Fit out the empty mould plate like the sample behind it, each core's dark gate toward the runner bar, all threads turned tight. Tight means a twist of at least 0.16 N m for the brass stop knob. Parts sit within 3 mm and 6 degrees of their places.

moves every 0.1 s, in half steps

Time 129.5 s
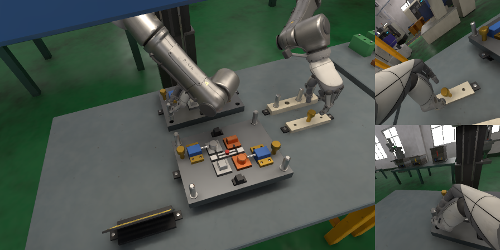C547 R469636398432571482474499596003t516536634i517561635m507549567r489547560e454545401 L589638390500600500460500592028t514480634i517418636m507453580r490457571e605581499

Rt503532486
Rt503532486
Rt503532486
R497498503t503532486
Rt503532486
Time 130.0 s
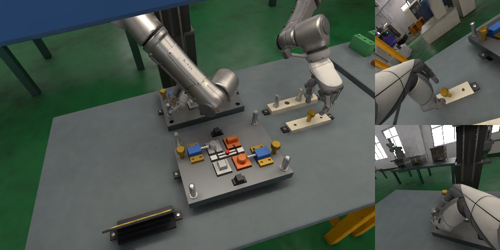C547 R468636398432571482474499596003t516536634i517561635m507549567r489547560e454545401 L589638390500600500460500592028t514480634i517418636m507453580r490457571e605582499

R496502501501500502500t503532486
R496506501t503532486
R497510503t503532486
R498512501t503532486
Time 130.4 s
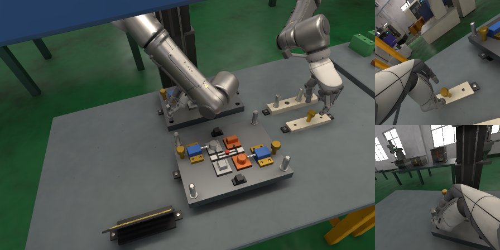C547 R468638398431570483474498596003t516536634i517561635m507549567r489547560e455548401 L589638390500600500460500592028t514480634i517418636m507453580r490457571e605582499

R498512501t503532486
R497510503t503532486
Rt503532486
R498500501t503532486
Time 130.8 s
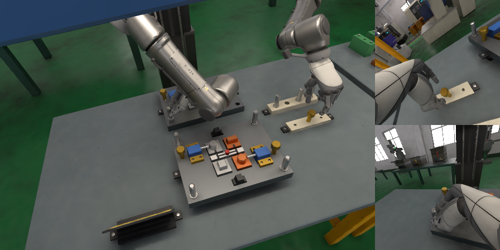C547 R468640398431570483474498596003t516536634i517561635m507549567r489547560e455550402 L589638390500600500460500592028t514480634i517418636m507453580r490457571e605582499

Rt503532486
Rt503532486
Rt503532486 Lt500499500i499502500
R498506501t503532486 L496506499t501496500i500505500
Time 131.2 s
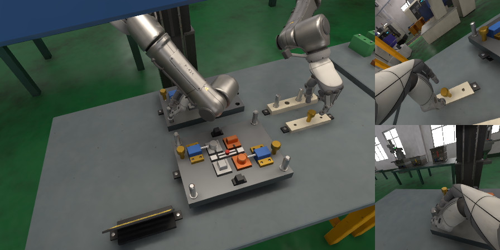C547 R468640398431570483474498596003t516536634i517561635m507549567r489547560e455550402 L589638390500600500460500592027t514480634i516419636m507453580r490457571e605582499

R498516501t503532486 L494516498i500505500
R497520503t503532486 L494522498t501496500i500506500
R497516503t503532486 L496526499t501497501i500506500
R498508501t503532486 L498520501t501497501i500506500
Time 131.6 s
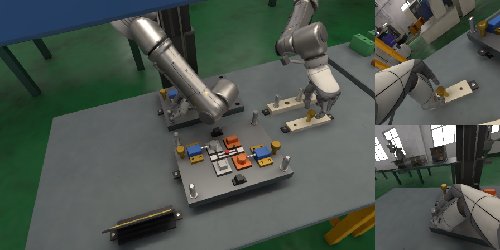C547 R468644398431570483474498596003t516536634i517561635m507549567r489547560e456554404 L588643389500600500460500592020t514476634i516425636m507453580r490457571e603584498

Rt503532486 L498512501t501496500i500506500
R497500503500498500500t503532486 L498506501t501495500i500506500
Rt503532486 Lt501494500i500506500
R498500501500500500500t503532486 Li500506500
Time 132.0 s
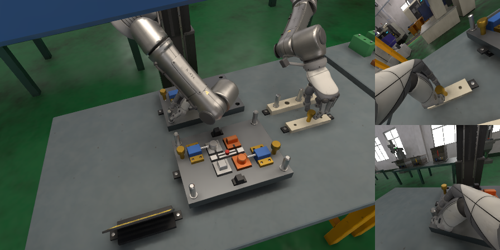C547 R468644398431570482473498596003t516536634i517562635m507549567r489547560e456554405 L589645389500600500460500592011t515470635i517432636m507453580r490457571e602585498

Rt503532486 Lt500498500i500502500
Rt503532486 Lt501489497i502513496m500500499r500500499
Rt503532486 Lt502476492i504524490m500500497r500500497
Rt502526490i505475489 L498496501t503466486i506534484
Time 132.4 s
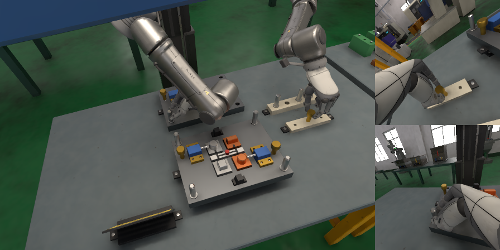C547 R468644398430570482473498596003t516536634i517562635m507549567r489547560e456554405 L588645389500600500460500592009t515469634i517434635m507453578r490457569e602585498

Rt501510497i502490497 L496486501t503467486i506532484m500500496r500500497
Rt500499500i500500499 L493472504t504466486i507533484m500500497r500500497e510484495
R498498501i500500499 L480456513t504467486i506533484m500500497r500500497
R497496503t500499500i500500499 L466446523t503467486m500500497r500500497
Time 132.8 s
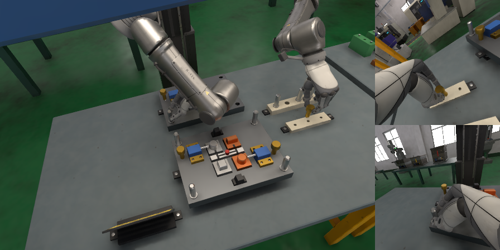C547 R468644398430570482473498596006t516534634i517564635m507549567r489547560e456554405 L586639391500600500460500592008t516468634i517434635m507453574r490457565e604583499

R497486503t500499500i499500500 L444442536t504466486m500500497r500499497
R497474503t500498499i500502500 L424444547t503467486m500500497r500499497
R497456503t499494499i499507500m500500502r500499503 L416446553t503467486m500500497
R494444505501500498500t498492500i499511500m500497505r500499505e481458478 L413452554502502501500t503466486m500500497r499499498
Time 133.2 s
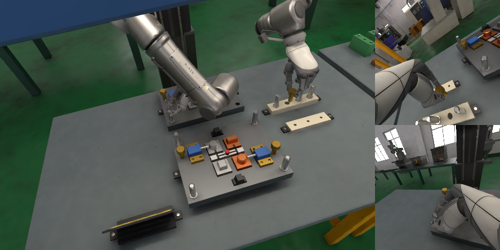C547 R468637398431570482473498596012t515530633i517568635m507549568r489546562e455549402 L570627400501600499460501592008t516468634i517434635m507453571r490456562e604583502

R493448510502496492500t498490501i499513501m500498508r500499506 L413472554t503467486m500499497e486516498
R489462522504490485500t498490501i500511501m500499504r500499506 L413498554t503467486r499499499e475528499
R483480539509484476500t499494500i500507500m500498504r500499505 L411516555t503467486r500498499e466540503
R477492552514480467500m500500506r500498504 L408530559t503467486m500499499e457548506
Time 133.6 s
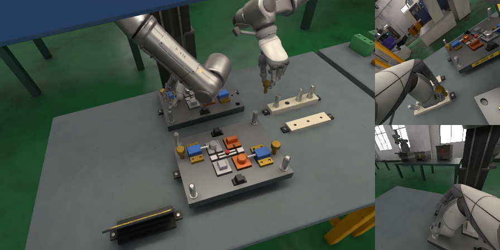C547 R466631404444580479464498593027t514520634i516581636m507546575r489545569e447537396 L552628412500600499461501592009t516468634i517434635m507452568r489454560e599590503

R472498561518474459500r500498503 L408532559t503467486e452550509
R470500566521472456500 L409534557t503467486e449548510
R470502566525472455500 L416532553t503467486e450542508
R471504564527472458500 L426528545t503467486e454536507
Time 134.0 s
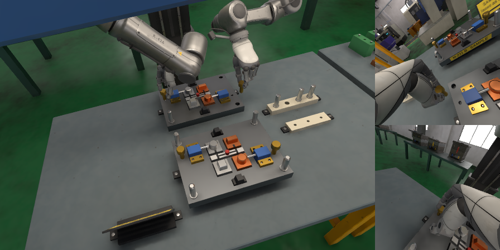C547 R461632418477596485444500583028t514520634i516582635m507547580r489543571e432530391 L533635424500600500461501592009t516468634i517434635m507451568r489453560e588600506

R473506557528474462500 L446520534t503467486
R478506548525478470500 L467512522t503467486
R484504535519484478500 L485504510t503467486
R489502522512490487500 Lt503467486
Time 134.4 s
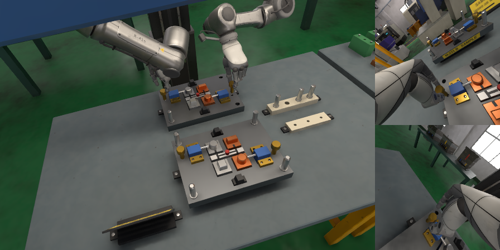C547 R458634428499600499432500573028t514520634i516582635m507547580r489543571e419531390 L527638427500600500461500592009t516468634i517434635m507451568r489453560e583604507

R495500511 L499498502t503467486
Lt503467486
R499498504 Lt503467486
R499498504500500500500 Lt503467486
Lt503467486
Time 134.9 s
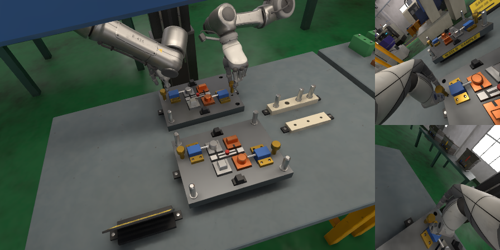C547 R458634429500600500431500573028t514520634i516582635m507547580r489543571e417532390 L527638428500600500461500592009t516468634i517434635m507451568r489453560e583604507

Lt503467486
Lt503467487
R502500501 L501500502t503467487
Lt503467486
L499498502t503467486
Lt503467486
